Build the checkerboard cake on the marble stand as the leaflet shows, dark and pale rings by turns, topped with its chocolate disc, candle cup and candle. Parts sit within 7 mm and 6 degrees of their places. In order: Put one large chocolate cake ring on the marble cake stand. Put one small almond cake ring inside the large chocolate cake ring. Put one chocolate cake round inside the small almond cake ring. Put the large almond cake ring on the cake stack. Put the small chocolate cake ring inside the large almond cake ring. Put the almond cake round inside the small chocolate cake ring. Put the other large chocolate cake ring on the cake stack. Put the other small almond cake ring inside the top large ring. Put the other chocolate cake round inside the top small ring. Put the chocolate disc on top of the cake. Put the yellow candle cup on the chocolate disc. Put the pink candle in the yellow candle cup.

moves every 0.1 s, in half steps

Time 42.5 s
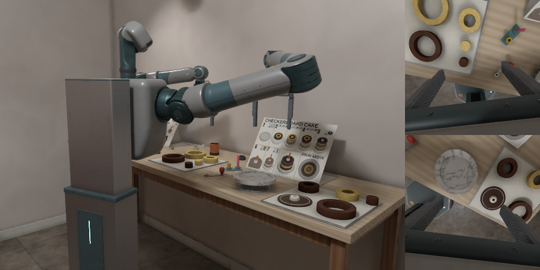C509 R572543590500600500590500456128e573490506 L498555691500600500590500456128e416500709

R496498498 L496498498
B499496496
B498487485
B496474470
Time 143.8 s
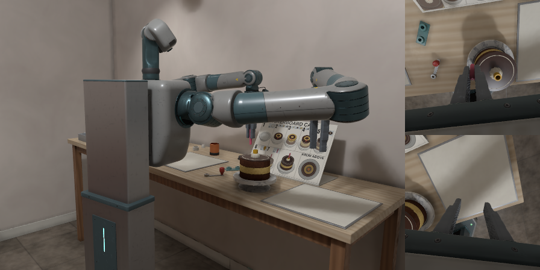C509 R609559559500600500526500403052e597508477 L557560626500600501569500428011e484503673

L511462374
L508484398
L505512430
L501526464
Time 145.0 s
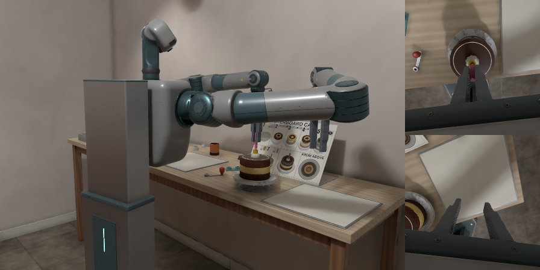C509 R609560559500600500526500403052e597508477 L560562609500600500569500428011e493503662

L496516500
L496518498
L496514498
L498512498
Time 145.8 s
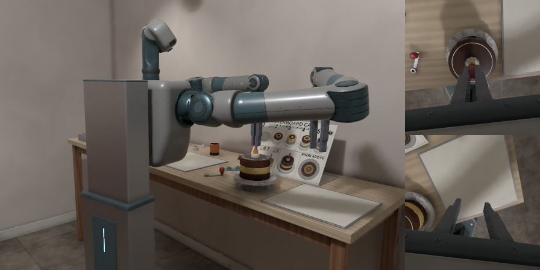C509 R609559559500600500526500403052e597508477 L560566609500600500569500428011e493505662

L496498500500500500517
hold
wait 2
L496494498
L498486498
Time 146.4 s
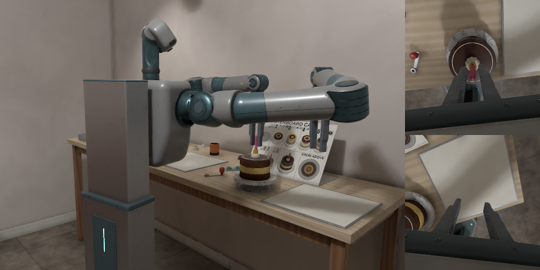C509 R609559559500600500526500403052e597508477 L560566609500600500569500428028e493505662

L498474498
L498466500
L496458500
L496452500
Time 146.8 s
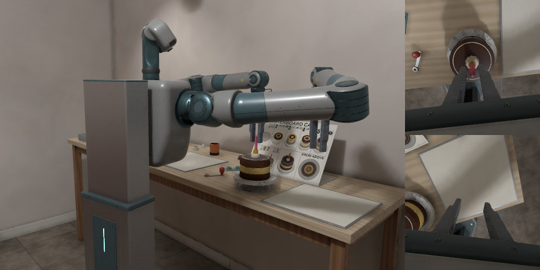C509 R609560559500600500526500403052e597508477 L560561609500600500569500428028e493502662

L490446504502496500500
L480438512500486500500
L459440529500476500500
L431454551500468500500
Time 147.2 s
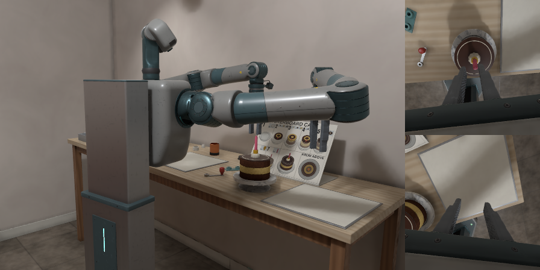C509 R609560559500600500526500403052e597508477 L557552611500600500574500432028e490497663

R496496500 L407470570500462500500
L396482580500458500500
L394488580500458500500
L399492574500462500500e412490576
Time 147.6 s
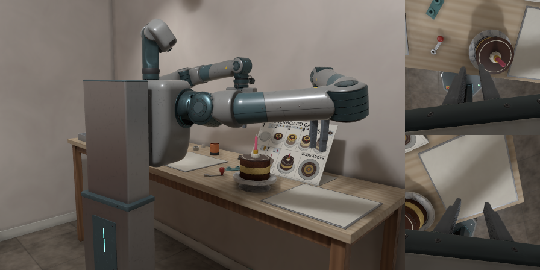C509 R609559560500600500526500403052e597508477 L542548623501600500587499451028e477494677

L413494564500466502500e421490562
L429496551500472502500
L449496535500482502500
L470498521500490502500
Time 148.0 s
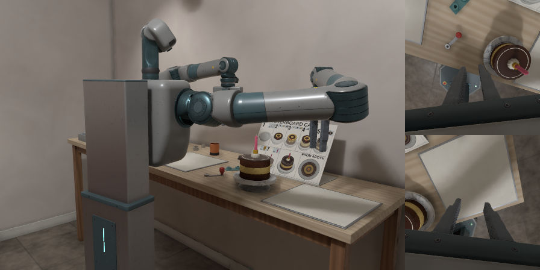C509 R609559559500600500526500403052e597508477 L529547633501600500594499466028e464492686

L486498508
hold
hold
hold
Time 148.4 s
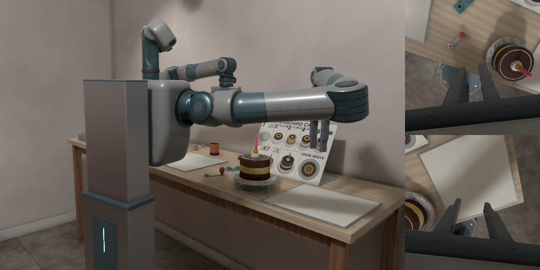C509 R609559559500600500526500403052e597508477 L528547634500600500595500468028e463492687

hold
hold
hold
hold
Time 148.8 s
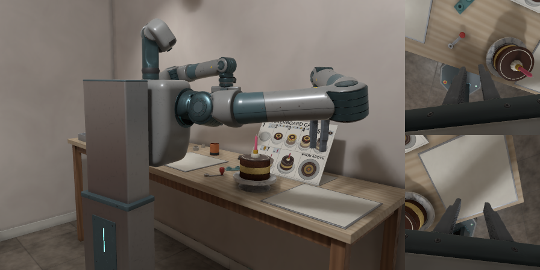C509 R609559559500600500526500403052e597508477 L528547634500600500595500468028e463492687

hold
hold
hold
hold
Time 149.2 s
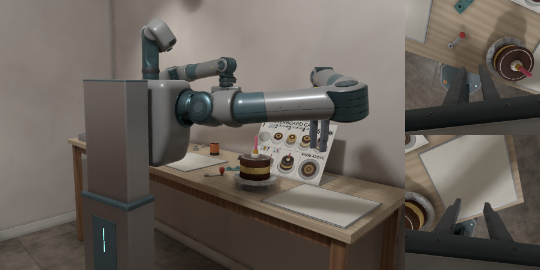C509 R609559559500600500526500403052e597508477 L528547634500600500595500468028e463492687

done
